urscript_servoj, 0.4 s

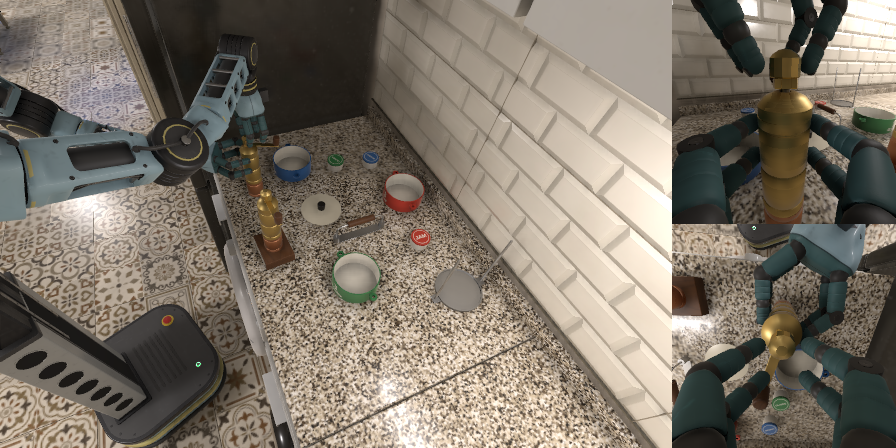R joints 63 4 -53 54 -133 98 143, 576 -60 207, 0 0 -100, 26 97 0, 32, tips 18 -25 131, 19 24 131, -19 23 131, -19 -22 131. L joints 20 12 -54 65 19 21 96, 554 -52 133, 72 -69 1, -69 -72 0, 40, tips 18 28 130, 19 -28 130, -19 -28 131, -19 28 131. Torso joints 916. Base. Camera 192 -730 813, 45 41 -79, 72 -69 5
servoj([1.0939, 0.0642, -0.9256, 0.9464, -2.3149, 1.7119, 2.4987]) # right
rq_move(182) # right
set_thumb([0.018, -0.025, 0.131]) # right
set_index([0.019, 0.024, 0.131]) # right
set_middle([-0.019, 0.023, 0.131]) # right
set_ring([-0.019, -0.022, 0.131]) # right
servoj([0.3524, 0.2168, -0.9381, 1.1274, 0.3304, 0.3729, 1.6744]) # left
rq_move(163) # left
set_thumb([0.018, 0.028, 0.130]) # left
set_index([0.019, -0.028, 0.130]) # left
set_middle([-0.019, -0.028, 0.131]) # left
set_ring([-0.019, 0.028, 0.131]) # left
set_torso([0.916])
set_base([0.000, 0.000, 0.0000])

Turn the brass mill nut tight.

servoj([1.1469, 0.0543, -1.0283, 0.9084, -2.2165, 1.6698, 1.8079]) # right
rq_move(181) # right
set_middle([-0.019, 0.024, 0.131]) # right
set_ring([-0.019, -0.024, 0.131]) # right
servoj([0.3539, 0.2131, -0.9415, 1.1124, 0.3295, 0.3790, 1.6759]) # left
rq_move(197) # left
set_thumb([0.018, 0.004, 0.123]) # left
set_index([0.020, 0.011, 0.112]) # left
set_middle([-0.018, 0.011, 0.111]) # left
set_ring([-0.018, -0.011, 0.113]) # left
set_base([0.000, 0.000, -0.0001])
